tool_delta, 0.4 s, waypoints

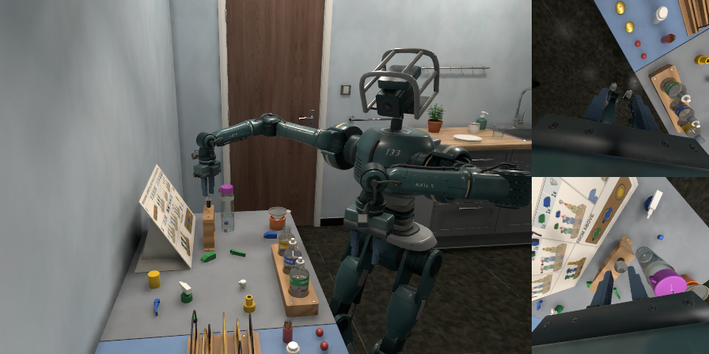R -226 560 1420, -1 100 -1, 55 1 84, 27. L 253 506 851, 0 100 0, -78 -1 62, 44. Base. Camera 753, 0 33 94, 100 -1 0

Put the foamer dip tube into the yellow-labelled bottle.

R500500520500500500500 L500500500 B500500500
